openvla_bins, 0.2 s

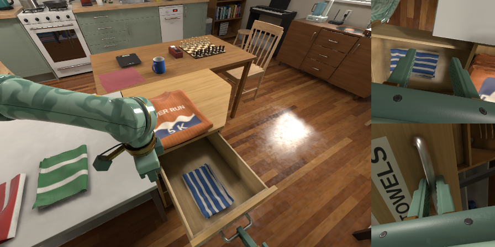R 195 386 532, -42 -36 84, 17 87 46, 12. L -101 130 432, 0 67 74, -41 -68 61, 50. Base. Head 0 46. Camera 1285, 0 -70 -72

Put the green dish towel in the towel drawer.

128 128 128 128 128 128 14 94 129 123 129 128 131 117 128 128 128 128 128
